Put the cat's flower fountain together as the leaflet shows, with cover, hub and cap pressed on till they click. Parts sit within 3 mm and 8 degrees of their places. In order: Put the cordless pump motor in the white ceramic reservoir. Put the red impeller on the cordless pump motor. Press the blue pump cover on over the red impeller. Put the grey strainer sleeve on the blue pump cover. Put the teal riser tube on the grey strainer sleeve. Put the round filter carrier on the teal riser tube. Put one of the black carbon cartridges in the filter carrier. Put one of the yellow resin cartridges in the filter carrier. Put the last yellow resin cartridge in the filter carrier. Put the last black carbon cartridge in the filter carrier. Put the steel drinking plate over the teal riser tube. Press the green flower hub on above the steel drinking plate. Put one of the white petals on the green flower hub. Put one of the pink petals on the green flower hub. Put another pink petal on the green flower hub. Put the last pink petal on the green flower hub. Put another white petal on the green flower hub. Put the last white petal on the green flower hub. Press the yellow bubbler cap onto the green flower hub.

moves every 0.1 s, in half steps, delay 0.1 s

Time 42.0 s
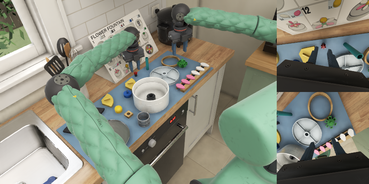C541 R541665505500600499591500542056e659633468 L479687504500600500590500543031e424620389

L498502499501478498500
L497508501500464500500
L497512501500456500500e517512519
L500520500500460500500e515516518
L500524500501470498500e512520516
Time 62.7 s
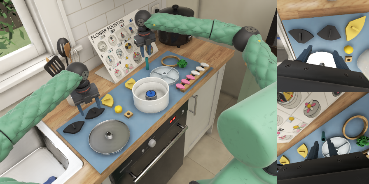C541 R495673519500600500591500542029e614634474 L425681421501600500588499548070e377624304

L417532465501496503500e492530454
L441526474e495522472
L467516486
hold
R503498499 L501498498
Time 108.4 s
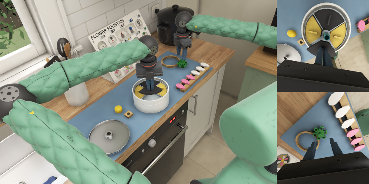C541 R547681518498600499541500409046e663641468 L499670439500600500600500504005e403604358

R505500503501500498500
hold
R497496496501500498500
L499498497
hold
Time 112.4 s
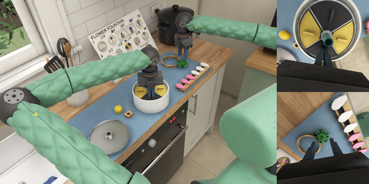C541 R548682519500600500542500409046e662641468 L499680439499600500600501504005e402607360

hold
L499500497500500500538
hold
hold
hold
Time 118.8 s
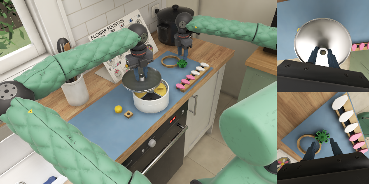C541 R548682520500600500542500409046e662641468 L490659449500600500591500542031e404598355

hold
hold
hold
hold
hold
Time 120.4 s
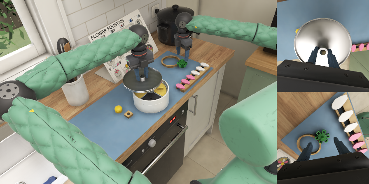C541 R547682519500600500542500409071e662641468 L490660450500600500591500542031e404599357

R499548502500502500500 L525498500
R500564500 L536500504
R500560500 L539504504
R499536497502500501500 L528506500
L514506496
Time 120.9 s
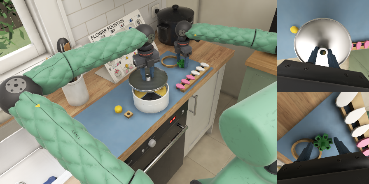C541 R548695520500600499541499409071e663647468 L498661451500600500591500542031e408598361

L502508497
L499512497e506512515
Re485500506 L498528499498500499500e505516516
L501538498
L499546497
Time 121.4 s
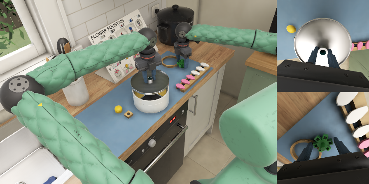C541 R547695520500600500541501409071e663647468 L499666451500600499591500542031e408599363

L499540497
L499528497
L500516496
L500504496
hold
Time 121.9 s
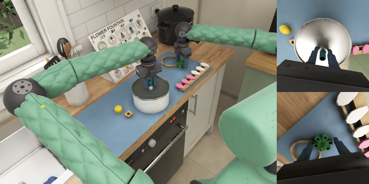C541 R547695520499600500541500409071e663646468 L499675451500600499591500542031e408604365

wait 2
R499498497500500500460 L499498497500500500519
R499498497500500500460
R499498497500500500460
R499498497500500500460
R499498497500500500490
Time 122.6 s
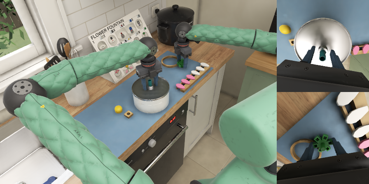C541 R547695520499600500541501409058e663647468 L499675451500600499591500542050e407604365

R500498496498500499490
R500496496498500499490 L497492496
R499484497 L497470496
R498470495 L497444496e508480498
R489454482 L497430496
R477446467501502498500 L492430493502498501500
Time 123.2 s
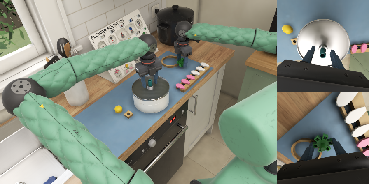C541 R547693520500600499541500409058e663646468 L498670451500600499591500542050e408602364

R459438442501504498500 L473444487500492500500
R441434421500504500500 L452458480500486500500
R429432402500504500500 L426474468500482500500e466504451
R425432396500506500500e442468513 L411486459500476500500e457508437
R423432392500506500500e436464512 L398496454500472500500e451516429
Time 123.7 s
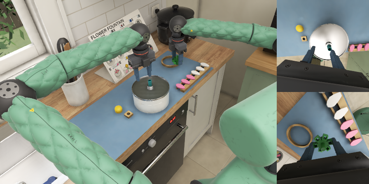C541 R534677502500600500538500407058e654637470 L487657447500600500586500551050e401597350

R423432392500506500500e429466513 L393502454500472500500e450524426
R423438392498506499500e424470512 L391506453500470500500e451528424
R425444393498506499500e421470510 L391512453500470500500e454532423
R425454393500506500500e417472509 L391516453499470502500e458534424
R425462393499506502500e415474505 L391516453499470502500e461536426
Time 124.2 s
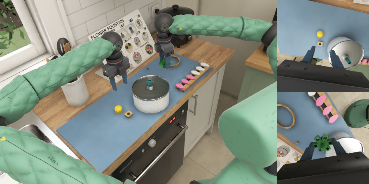C541 R517663477501600500533500406058e641629472 L462659436501600500572499570050e390602332

R431474399499504502500 L397516454499472502500e467534429
R441488414500504500500 L411514462500476500500e475530442
R458500433 L433514472499482502500
R473506455499502502500 L458508481499486502500
R490506481497502501500 L483504490
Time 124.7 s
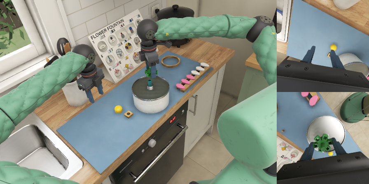C541 R500658454501600501529501404058e623622472 L437664426501600500554500584050e382609312

hold
hold
hold
hold
hold
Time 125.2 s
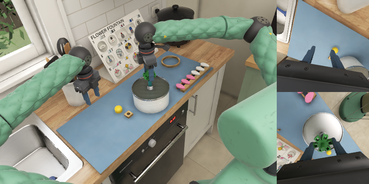C541 R498659451501600500528499404058e621623472 L435665425500600499551500586050e382610310

R505496498
R509496500 L506496501
hold
hold
hold
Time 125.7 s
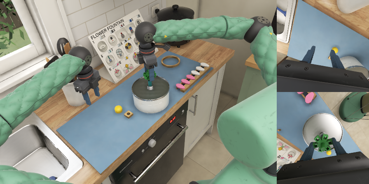C541 R499659451501600500528499404058e621623472 L435665425500600499551500586050e382610310

R501498498 L502496497
R499504497502500501500
R497512496
R499516497501498503500
R501516498
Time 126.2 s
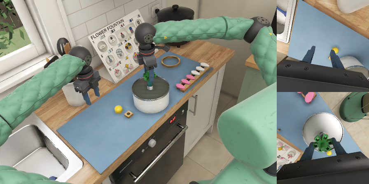C541 R498660451500600500528500404058e621623472 L435665424500600499551500586050e382610310

R503518499
R504522497
R504524497
R503524499
R503520499
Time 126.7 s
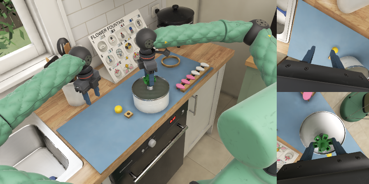C541 R498667451500600500529500404058e621628473 L435665425500600499551500586050e382610310

R503522499
hold
hold
R502512501
R502502501
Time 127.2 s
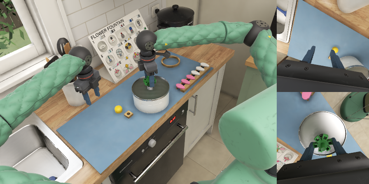C541 R498667451499600500529501404058e621628473 L435664424500600500551500586050e382610310

hold
R503500499
hold
hold
R503502499502500501513
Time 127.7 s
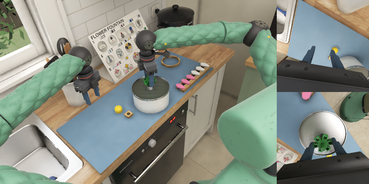C541 R498667451500600500529500404058e621628473 L435665425500600499551500586050e382610310

hold
hold
hold
R503490499
R504468497
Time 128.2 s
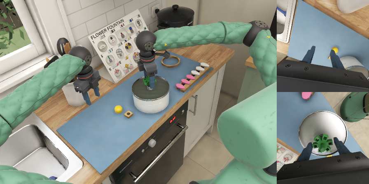C541 R498668451500600500529500404071e621628473 L435665425500600499551500586050e382610310

R504444497
R506430501500498500500e494470494
R511430504500492500500e498474495
R528448516500476500500e515490497
R549472532500458500500
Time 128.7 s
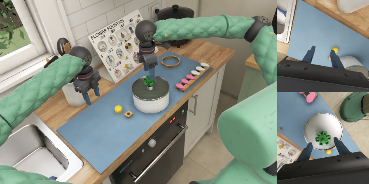C541 R499655452500600500532501405071e622622472 L435664424500600500551500586050e382610310

R575498551500436500500
R594522562500418500500
R601540568500408500500
R601550569501406498500e592560495
R601554569501404498500e591558489
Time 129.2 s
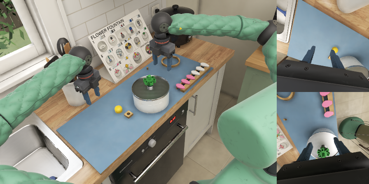C541 R517657465499600500578501438071e640630472 L435664425500600499551500586050e382610310

R600554568501406498500e587554485
R601556569501404498500e589558481
R600552568500408500500e582548477
R596556566500410500500e576542474
R596570566501410498500
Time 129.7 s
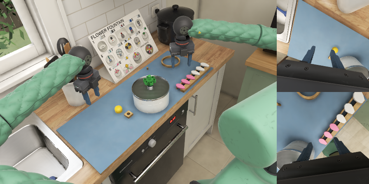C541 R542671483499600500599501517071e665643467 L435664425500600500551500586050e382610310

R582572558501420498500
R565566543501440498500
R539546524502464501500
R517522510502482501500
hold
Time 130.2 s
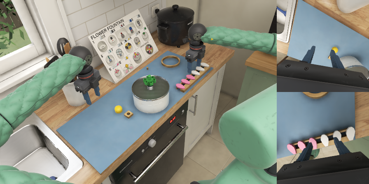C541 R561688496499600500572500570071e681652461 L435664425500600499551501586050e382611310

hold
hold
R501496498
hold
R500496500
hold
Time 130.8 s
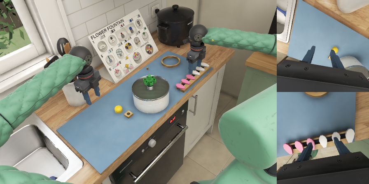C541 R561689496499600500570500572071e681652460 L435664425500600499551501586050e382611310

hold
hold
R499498497500500500468
hold
hold
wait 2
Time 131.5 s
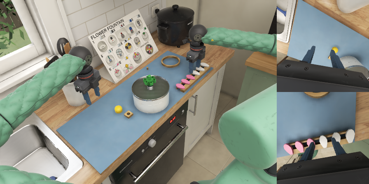C541 R561689497499600500570500572045e681652460 L435664425500600499551501586050e382611310

R502496497
R502504497
R504524497500498500500
R504536497499496497500
R501524498
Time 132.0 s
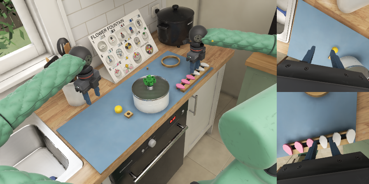C541 R561692496500600500569500572039e681654460 L435664425500600499551500586050e382611310

R499504497500500500500
hold
hold
hold
R501498498500500500461
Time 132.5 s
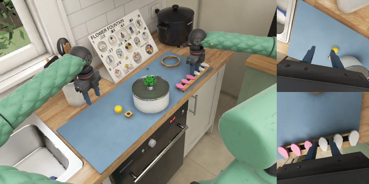C541 R561694496500600500569500573039e681655460 L435664425500600499551500586050e382611310

hold
hold
hold
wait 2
R501496498
R501482498
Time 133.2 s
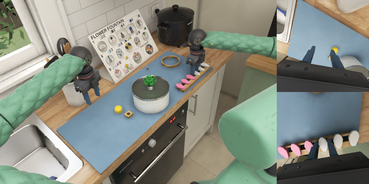C541 R561694496500600500569500573029e681655460 L435664425500600499551501586050e382611310

R499464497
R492450493500502500500
R483442490500504500500e474474513
R461436480500508500500e456470521
R438434467500514500500
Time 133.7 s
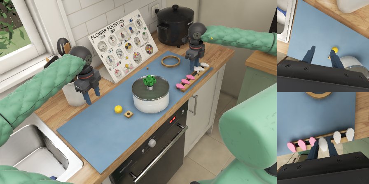C541 R559684495500600500570500571029e680651461 L435664425500600499551501586050e382611310

R417436456500518500500
R402432450500522500500
R393434445500524500500
R393436442500524500500
R396442444502524501500e389464527
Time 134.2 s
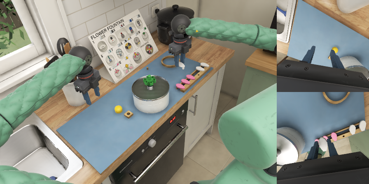C541 R536668484501600500582500558029e660643469 L435665425500600499551501586050e382611310

R396448444502524501500e391460522
R395454446499524502500e397434511
R397464447499524502500e396438506
R400472449501524503500e397456504
R414488454502522501500e406484504
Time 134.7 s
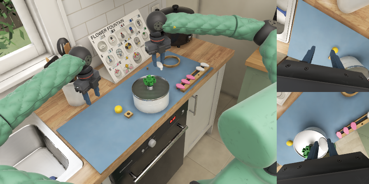C541 R508657470501600500592499538029e634628473 L435665424500600499551500586050e382610310

R434498463499516502500e427496503
R454506472499510502500
R480506486499506502500
R494500494
hold
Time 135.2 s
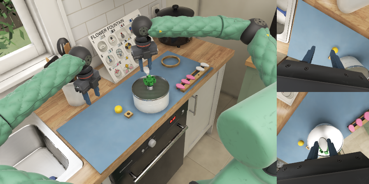C541 R495657463500600500596500528029e619625473 L435665425500600499551500586050e382610310

hold
R503498499
hold
R504498500
hold
R505498498
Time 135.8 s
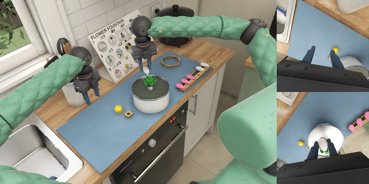C541 R494657463500600500596500528029e618625473 L435665424500600499551500586050e382610310

hold
hold
R503498499
R503502499
R503510502
R503520502
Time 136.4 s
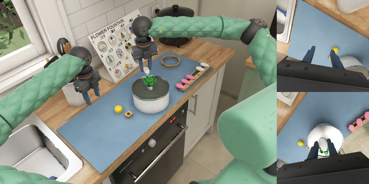C541 R495658463500600500596500528029e619625473 L435665424500600499551500586050e382610310

R504524500
R504522497
hold
R501502498
hold
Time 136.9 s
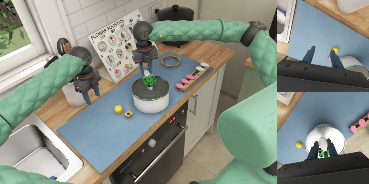C541 R495663463500600500596500528029e619628473 L435665425500600499551500586050e382610310

hold
R504498497501500498510
hold
R503498499
hold
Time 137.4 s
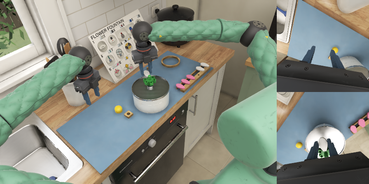C541 R495663463501600500596499528038e619628473 L435665425500600499551500586050e382610310

R504488500
R509468500
R518456501499496502500
R535462503499488502500
R554482505500482500500
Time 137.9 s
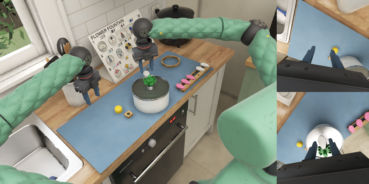C541 R496659463500600500596500529039e620626473 L435665425500600499551500586050e382610310

R572502511502476501500
R583522512500472500500e572526499
R592542515500470500500
R595558514500468500500
R593574513500468500500
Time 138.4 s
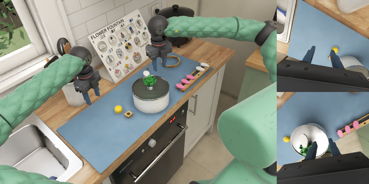C541 R514661466500600500587500549039e638630472 L435664425500600499551500586050e382610310

R587580512500472500500
R576586511499476497500e571552487
R561582509499480497500e557548488
R538566505500486500500e534536492
R521546500
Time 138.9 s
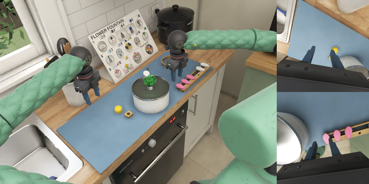C541 R534682470500600500573500568039e659643469 L435664424500600499551500586050e382610310

R509520500
R503504499500500500500
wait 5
R501496498
hold
hold
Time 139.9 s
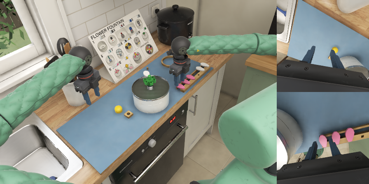C541 R537688470500600500571500570039e662646468 L435665425500600499551500586050e382610310

hold
R503520499500496500500
R503538499500492500500
R503532499
R503510499
hold
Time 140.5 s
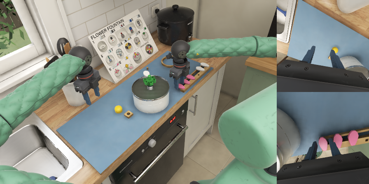C541 R537694470500600500569500573039e662649468 L435665425500600499551500586050e382610310

hold
R501496498500500500461
hold
hold
hold
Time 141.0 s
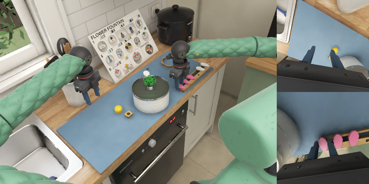C541 R537694470500600500569500573029e662649468 L435665425500600499551500586050e382610310

R504494497
R504480497
R501458498
R493426496500496500500
R483398493502494501500
R462382486500488500500e445446513
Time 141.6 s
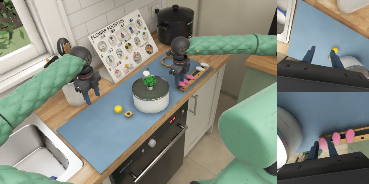C541 R536686470500600500568500573029e661646469 L435665425500600499551500586050e382610310

R441374478500482500500e419440517
R420376471500476500500e398440518
R410388468500474500500e388444515
R404396467500472500500e381448511
R404406467500470500500e382446505
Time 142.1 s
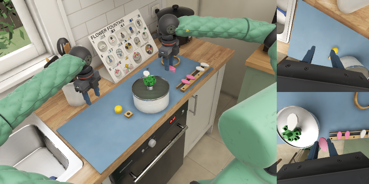C541 R520657465500600500555500584029e642630472 L435665425500600499551501586050e382610310

R406434468500470500500e397434495
R407468469502472501500e405450493
R415520471502474501500e412498501
R423566473501476503500e420534508
R444578482499482502500
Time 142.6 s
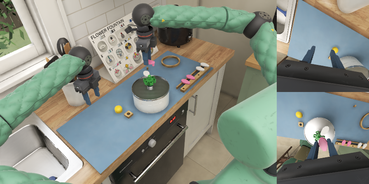C541 R495644457501600500532499595029e617617471 L435664424500600500551500586050e382610310

R465556489499488502500
R484528491
R497508494
R504496497502500501500
hold
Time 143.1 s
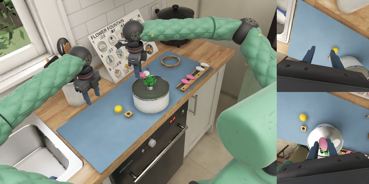C541 R486657454500600500523500597029e609623472 L435665425500600499551500586050e382610310

R504500500
R503506502
R503512502
R504514500
R505514498
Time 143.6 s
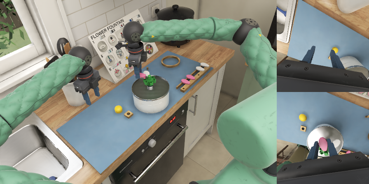C541 R486659454500600500523500597029e609624472 L435665425500600499551500586050e382610310

R503516499
R503516499
R503510499
hold
hold
